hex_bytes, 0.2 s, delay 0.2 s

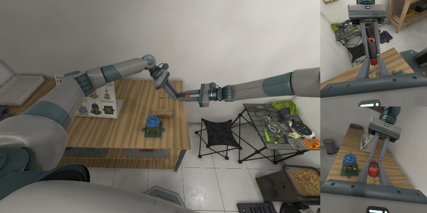R 123 543 519, -84 43 33, 29 -16 94, 31. L 95 552 530, 63 74 -24, -36 0 -93, 28. Base. Head 16 51. Camera 1644, 0 78 63, 100 0 0

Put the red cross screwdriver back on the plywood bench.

7F98028027F581280387C800800800800800800DC1800800800800800
